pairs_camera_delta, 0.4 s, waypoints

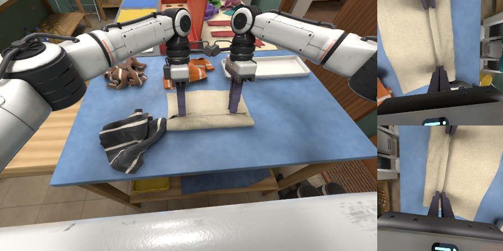R 156 -61 550, 3 81 59, -9 -59 81, 7. L -23 -47 541, 3 81 59, 8 58 -81, 2. Base. Head -5 56. Camera 1251, 0 -56 -83

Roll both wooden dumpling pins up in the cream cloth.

R: position x=+0 y=-3 z=+2 rotation rx=+0.1 ry=-0.3 rz=+0.1 grip=+6 | L: position x=+0 y=-3 z=+2 rotation rx=-0.1 ry=+0.0 rz=+0.2 grip=+12 | base forward=+0 left=+0 turn_left=+0.0
